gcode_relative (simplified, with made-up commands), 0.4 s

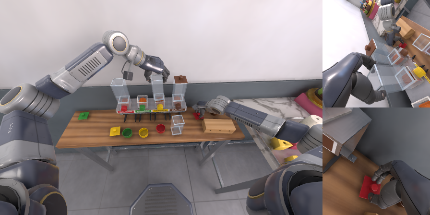R 552 -272 832, -1 0 -100, 100 1 -1, 29, tips 15 25 124, 24 69 125, 6 69 125, -10 40 66, -22 39 60. L 569 -3 1094, 37 -6 -93, -2 100 -7, 51, tips 15 -14 124, 24 -79 126, 6 -80 125, -10 -43 56, -22 -42 51. Base. Camera 112 -4 1417, 65 -3 -76, -4 -100 0

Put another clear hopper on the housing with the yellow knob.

T1 G91 G1 X0.0 Y0.0 Z0.0 A0.0 B0.0 C0.0 S29.0
T2 G91 G1 X-6.2 Y-5.9 Z-2.5 A2.6 B-2.6 C-0.1 S36.1
T2 M100 (thumb) 2.4 0.1 -0.1
T2 M100 (index) -1.2 0.2 -0.8
